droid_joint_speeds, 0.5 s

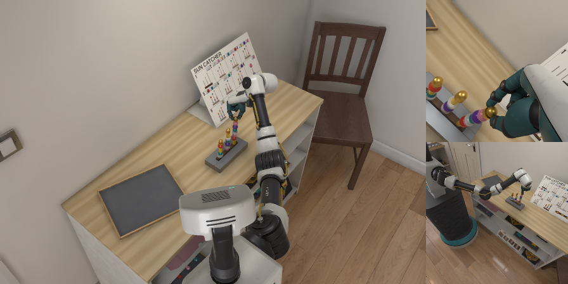R joints 66 53 58 57 -97 -39, 526 -607 994, 0 1 -100, 95 32 0, 0, tips 7 35 125, 23 56 126, 7 45 70, -10 41 63, -21 40 56. Torso joints 257. Base. Camera -227 303 2063, 48 -50 -72, -72 -70 0

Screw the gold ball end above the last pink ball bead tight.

[0.00, 0.00, 0.00, 0.00, 0.00, 0.00, 1.00, 0.007, 0.002, -0.002, -0.007, 0.000, -0.002, 0.000, 0.000, 0.000, 0.000, -0.002, 0.002, 0.000, 0.000, 0.000, 0.000, 0.000, 0.000, 0.000]
